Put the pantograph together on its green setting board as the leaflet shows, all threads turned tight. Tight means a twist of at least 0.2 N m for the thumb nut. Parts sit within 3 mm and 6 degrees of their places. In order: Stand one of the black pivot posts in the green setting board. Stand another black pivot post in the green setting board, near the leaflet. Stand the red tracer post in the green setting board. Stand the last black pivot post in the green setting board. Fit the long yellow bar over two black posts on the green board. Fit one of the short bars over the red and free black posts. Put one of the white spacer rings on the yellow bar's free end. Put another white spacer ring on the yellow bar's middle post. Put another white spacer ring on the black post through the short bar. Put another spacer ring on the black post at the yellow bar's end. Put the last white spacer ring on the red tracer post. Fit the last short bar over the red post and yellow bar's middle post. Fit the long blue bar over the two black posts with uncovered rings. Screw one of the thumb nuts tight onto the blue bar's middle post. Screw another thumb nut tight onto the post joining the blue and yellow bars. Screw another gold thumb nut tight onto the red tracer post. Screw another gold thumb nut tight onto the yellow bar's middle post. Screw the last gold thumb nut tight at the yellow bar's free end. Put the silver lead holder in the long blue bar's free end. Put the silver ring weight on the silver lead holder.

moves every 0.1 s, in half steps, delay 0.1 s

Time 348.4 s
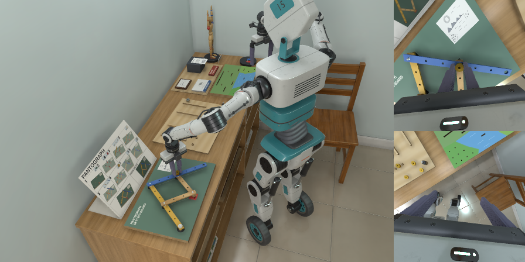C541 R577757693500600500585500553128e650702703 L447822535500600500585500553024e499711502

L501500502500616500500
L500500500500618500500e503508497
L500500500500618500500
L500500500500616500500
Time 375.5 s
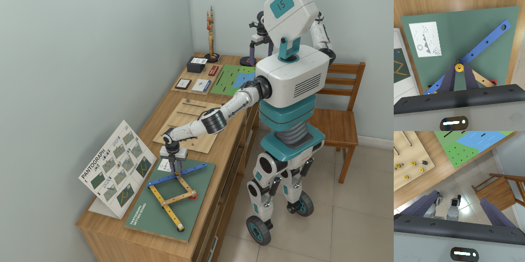C541 R577757693500600500585500553128e650702703 L447824535500600500597500477024e499712502

L500500500500496500500
hold
hold
L500500500500532500500
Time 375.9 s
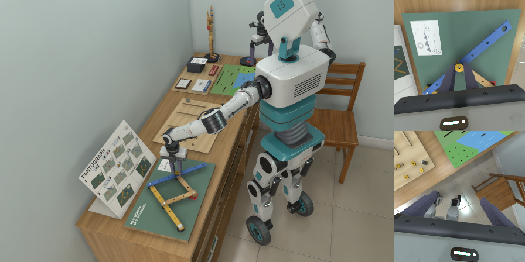C541 R577757693500600500585500553128e650702703 L447824535500600500598500481024e499712502

L500500500500564500500
L500500500500576500500e503506497
L500500500500576500500
L500500500500578500500
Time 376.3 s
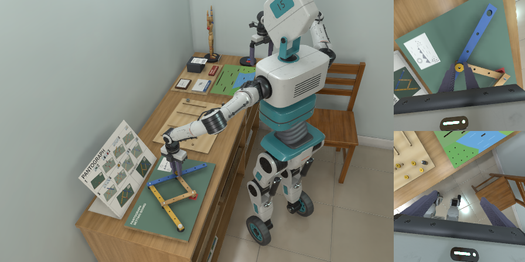C541 R576757693500600500585500553128e650702703 L447824535500600500576500435025e499712502

L500500500500576500500
L501500502500564500490e503506497
L501500502500550500500
L500500500500528500500
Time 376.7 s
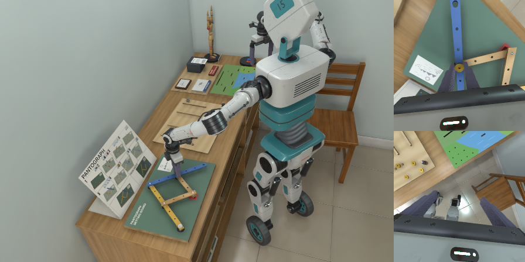C541 R577757693500600500585500553128e650702703 L447824535500600500540500408025e499713502

hold
L498500501500500500504
hold
hold
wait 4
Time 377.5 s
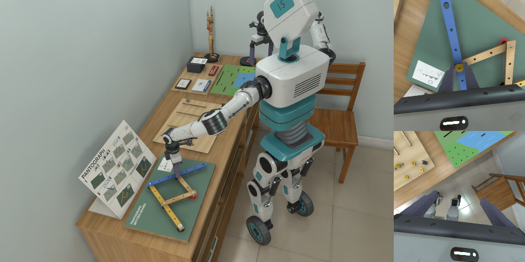C541 R577757693500600500585500553128e650702703 L447824535500600500533500406024e499713502

L500500500500500500514
hold
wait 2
L500494500
L500484500
